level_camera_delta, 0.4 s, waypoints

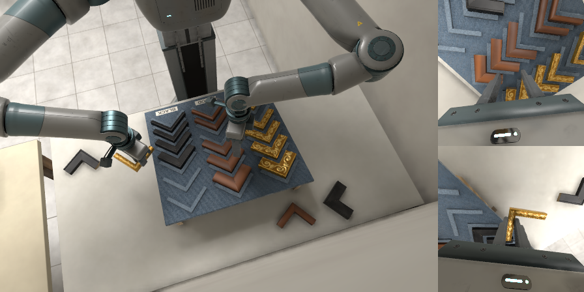R -288 949 325, 0 100 -2, -85 1 53, 18. L 49 916 364, 5 99 -16, 24 15 96, 57. Base. Camera 1086, -2 93 37, 100 2 0

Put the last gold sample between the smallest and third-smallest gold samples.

R645480577493498498482 L643474449506449509500 B500500500
